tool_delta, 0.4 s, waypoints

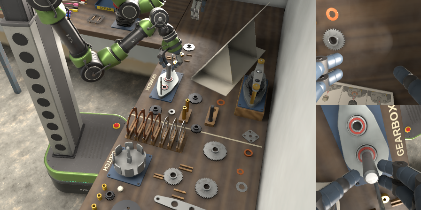R 43 938 1143, -7 100 6, -86 -9 50, 23, tips 0 -20 145, 12 20 146, -12 20 147. L 201 886 1494, 0 100 0, 50 0 87, 67, tips 0 43 145, 12 -42 147, -12 -42 147. Base. Camera 1863, -1 72 69, 100 1 0

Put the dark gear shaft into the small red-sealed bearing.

R510481463500500506508t500496500i500503500m500504500 L500500500500500500501t500501500i500500500m500500500 B500500500
